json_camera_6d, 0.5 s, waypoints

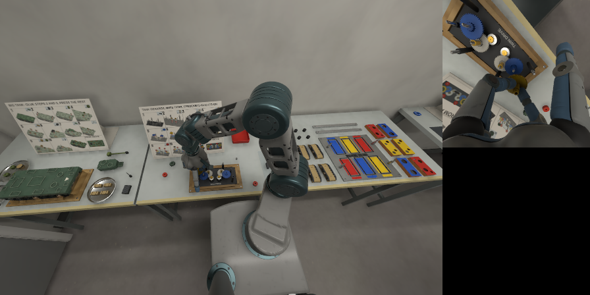R -116 105 725, 0 58 82, -100 7 -5, 8, tips 0 -13 156, 105 0 153, 0 14 157, -97 0 155. Base. Camera 754, 0 -58 -82
{"arm": {"position": [-0.116, 0.105, 0.725], "rotation": [0.083, 0.814, -0.575, -0.997, 0.069, -0.047], "gripper": 0.008, "thumb": [0.000, -0.013, 0.156], "index": [0.105, 0.000, 0.153], "middle": [0.000, 0.014, 0.157], "ring": [-0.097, 0.000, 0.155]}, "base": [0.000, 0.000, 0.000]}

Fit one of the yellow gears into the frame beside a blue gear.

{"arm": {"position": [-0.116, 0.107, 0.728], "rotation": [0.073, 0.815, -0.575, -0.997, 0.060, -0.041], "gripper": 0.000, "thumb": [0.000, -0.007, 0.153], "index": [0.105, 0.000, 0.153], "middle": [0.000, 0.004, 0.151], "ring": [-0.097, 0.000, 0.155]}, "base": [0.000, 0.000, 0.000]}
